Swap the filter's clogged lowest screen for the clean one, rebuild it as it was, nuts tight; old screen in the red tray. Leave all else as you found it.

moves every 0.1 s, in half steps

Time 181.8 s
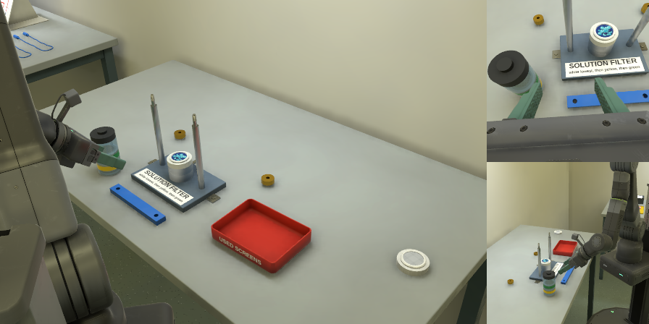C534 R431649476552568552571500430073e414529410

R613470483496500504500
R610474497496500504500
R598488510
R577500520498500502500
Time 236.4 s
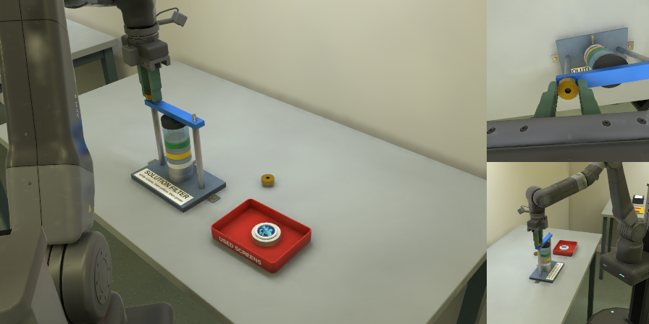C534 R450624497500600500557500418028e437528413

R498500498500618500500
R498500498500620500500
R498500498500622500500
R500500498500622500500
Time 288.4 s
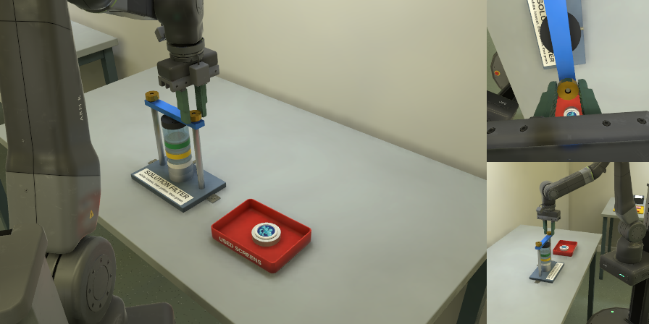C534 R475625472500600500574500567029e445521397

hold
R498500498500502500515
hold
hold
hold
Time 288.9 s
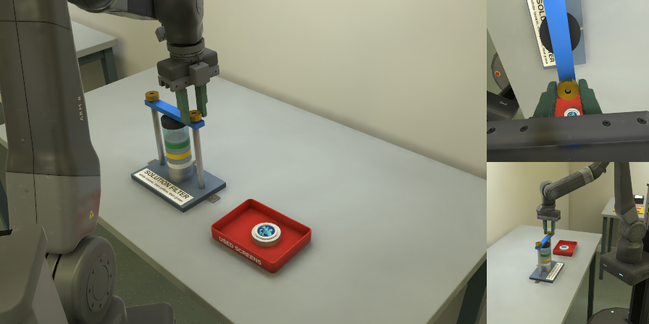C534 R475625472500600500575500566041e445521397

hold
R500498498
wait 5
R500500500
hold
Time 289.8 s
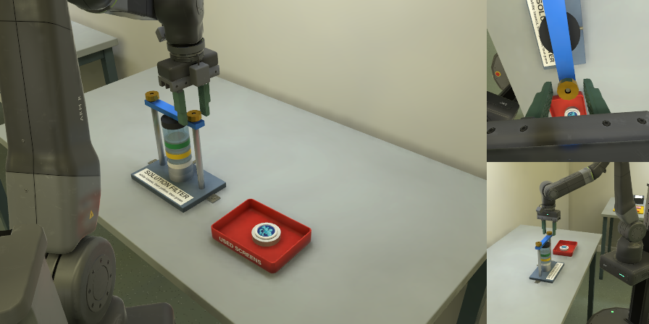C534 R475625472500600500575500566044e445521397

hold
hold
R500480498500500500516
R498460496
R491436488
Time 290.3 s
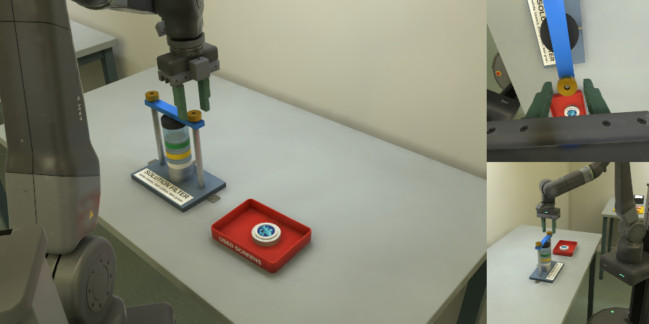C534 R475621472500600500575500566044e444521395

R479422479
R469428469
R466446464
R473464471
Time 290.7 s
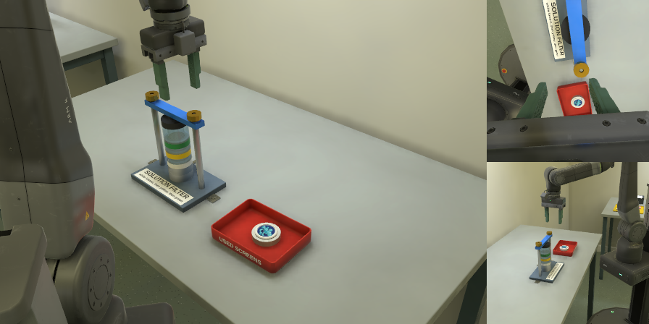C534 R469607466500600500575499566060e442518383

R483478481
R490488490
hold
hold
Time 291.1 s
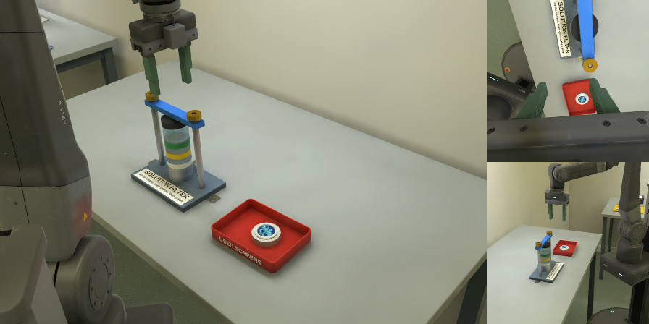C534 R467604464500600500575500566060e441517379

R500500500
hold
hold
hold
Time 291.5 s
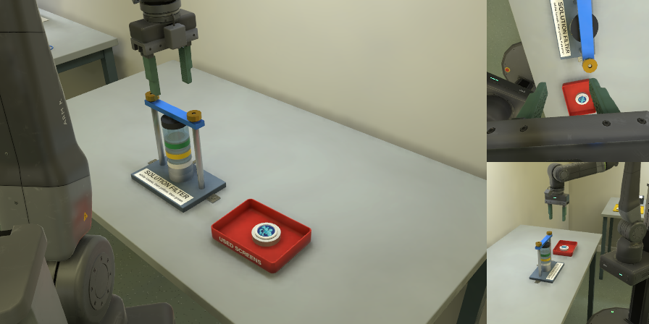C534 R467604464500600500575500566060e441517380

hold
hold
hold
hold
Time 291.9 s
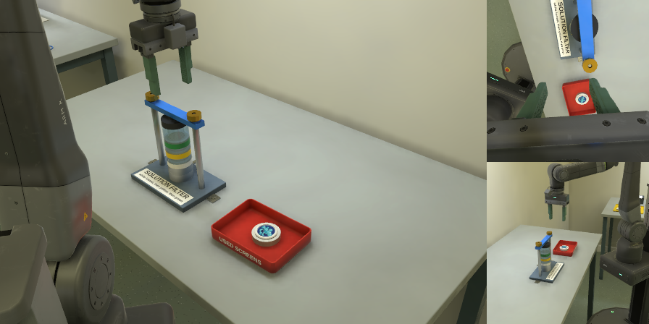C534 R467604464500600500575500566060e441517380

done
